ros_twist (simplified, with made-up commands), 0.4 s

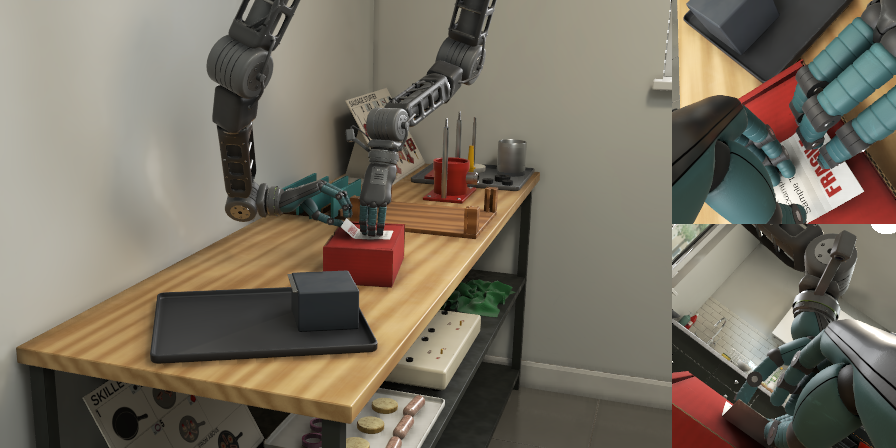R -24 -130 116, 62 52 -59, 40 44 81, 14, tips 15 32 124, 21 61 125, 4 61 126, -13 62 122. L 15 -88 100, -30 21 -93, -60 72 35, 25, tips 15 -26 124, 21 -66 125, 4 -67 125, -12 -68 121. Base. Camera 1414 -1335 589, -75 62 -25, 63 77 1

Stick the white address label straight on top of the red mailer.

right_twist: {linear: {x: -0.040, y: -0.035, z: 0.012}, angular: {x: 0.00, y: 0.00, z: 0.00}}
right_gripper: {position: 0.014}
right_thumb: {thumb_x: 0.000, thumb_y: 0.000, thumb_z: 0.000}
right_index: {index_x: 0.000, index_y: 0.000, index_z: 0.000}
right_middle: {middle_x: 0.000, middle_y: 0.000, middle_z: 0.000}
right_ring: {ring_x: 0.000, ring_y: 0.000, ring_z: 0.000}
left_twist: {linear: {x: 0.000, y: 0.000, z: 0.000}, angular: {x: 0.00, y: 0.00, z: 0.00}}
left_gripper: {position: 0.040}
left_thumb: {thumb_x: 0.000, thumb_y: 0.000, thumb_z: 0.000}
left_index: {index_x: 0.000, index_y: -0.003, index_z: 0.000}
left_middle: {middle_x: 0.002, middle_y: -0.003, middle_z: 0.003}
left_ring: {ring_x: -0.002, ring_y: 0.001, ring_z: 0.000}
cmd_vel: {linear: {x: 0.000, y: 0.000}, angular: {z: 0.000}}
